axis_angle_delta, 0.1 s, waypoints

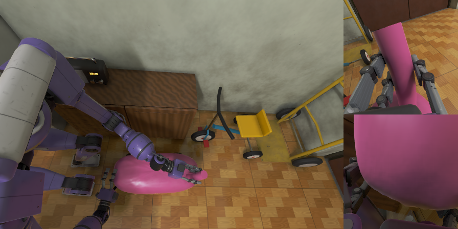R 297 -20 213, 17 98 -12, 25 -16 -96, 111. L 795 -59 409, 93 -24 -28, -24 -97 2, 43. Camera 574 -193 1351, 6 48 -87, 100 1 8

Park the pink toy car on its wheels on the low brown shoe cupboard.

right position: 2.9 -3.5 4.7; rotation: 0.11 -0.20 0.97 3.2; gripper: 11.0
left position: 3.2 3.1 5.1; rotation: 0.73 -0.34 0.60 2.9; gripper: 3.5
